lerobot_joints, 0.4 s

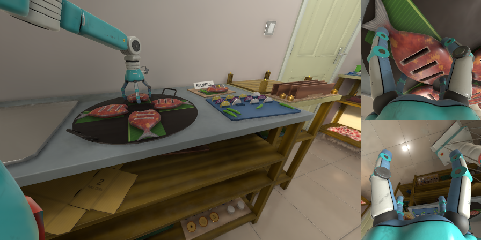R joints 143 104 -114 124 121 -99 -46, 302 -379 310, 0 0 -100, 0 100 0, 126, tips 0 -73 123, 72 0 123, 0 72 123, -72 0 123. L joints 66 74 -83 51 -74 72 -42, 493 620 27, 0 0 -100, 86 -51 0, 96, tips 0 56 124, 78 0 121, 0 -53 123, -76 0 121. Torso joints 416. Base. Head 40 27. Camera 147 59 218, 68 57 -45, 64 -77 0
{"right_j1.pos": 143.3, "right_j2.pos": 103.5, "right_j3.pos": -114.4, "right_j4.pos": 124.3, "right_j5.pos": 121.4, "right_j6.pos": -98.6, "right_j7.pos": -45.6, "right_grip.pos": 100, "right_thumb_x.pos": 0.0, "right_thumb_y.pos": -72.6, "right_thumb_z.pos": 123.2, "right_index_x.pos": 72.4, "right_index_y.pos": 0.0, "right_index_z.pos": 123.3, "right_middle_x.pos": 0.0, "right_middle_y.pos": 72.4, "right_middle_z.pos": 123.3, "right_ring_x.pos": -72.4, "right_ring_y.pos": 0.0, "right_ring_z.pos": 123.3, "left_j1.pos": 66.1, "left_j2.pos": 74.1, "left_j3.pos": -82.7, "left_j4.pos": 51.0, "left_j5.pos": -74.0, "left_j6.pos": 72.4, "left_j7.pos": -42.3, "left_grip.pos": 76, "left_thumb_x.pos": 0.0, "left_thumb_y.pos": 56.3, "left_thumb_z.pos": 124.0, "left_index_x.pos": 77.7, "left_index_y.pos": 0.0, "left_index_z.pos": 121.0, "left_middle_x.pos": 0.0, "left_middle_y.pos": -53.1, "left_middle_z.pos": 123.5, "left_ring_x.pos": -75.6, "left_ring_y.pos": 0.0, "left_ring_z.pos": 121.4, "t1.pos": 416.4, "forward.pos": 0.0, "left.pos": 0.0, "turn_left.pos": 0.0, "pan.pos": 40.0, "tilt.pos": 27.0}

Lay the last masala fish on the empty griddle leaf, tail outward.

{"right_j1.pos": 143.2, "right_j2.pos": 103.6, "right_j3.pos": -114.4, "right_j4.pos": 124.3, "right_j5.pos": 121.4, "right_j6.pos": -98.6, "right_j7.pos": -45.6, "right_grip.pos": 100, "right_thumb_x.pos": 0.0, "right_thumb_y.pos": -72.5, "right_thumb_z.pos": 123.2, "right_index_x.pos": 72.3, "right_index_y.pos": 0.0, "right_index_z.pos": 123.3, "right_middle_x.pos": 0.0, "right_middle_y.pos": 72.3, "right_middle_z.pos": 123.3, "right_ring_x.pos": -72.3, "right_ring_y.pos": 0.0, "right_ring_z.pos": 123.3, "left_j1.pos": 65.6, "left_j2.pos": 73.7, "left_j3.pos": -82.7, "left_j4.pos": 50.8, "left_j5.pos": -73.9, "left_j6.pos": 71.8, "left_j7.pos": -42.4, "left_grip.pos": 65, "left_thumb_x.pos": 0.0, "left_thumb_y.pos": 47.4, "left_thumb_z.pos": 124.3, "left_index_x.pos": 76.6, "left_index_y.pos": 0.0, "left_index_z.pos": 121.6, "left_middle_x.pos": 0.0, "left_middle_y.pos": -39.5, "left_middle_z.pos": 122.7, "left_ring_x.pos": -75.3, "left_ring_y.pos": 0.0, "left_ring_z.pos": 121.6, "t1.pos": 416.4, "forward.pos": 0.0, "left.pos": 0.0, "turn_left.pos": 0.0, "pan.pos": 40.0, "tilt.pos": 27.0}
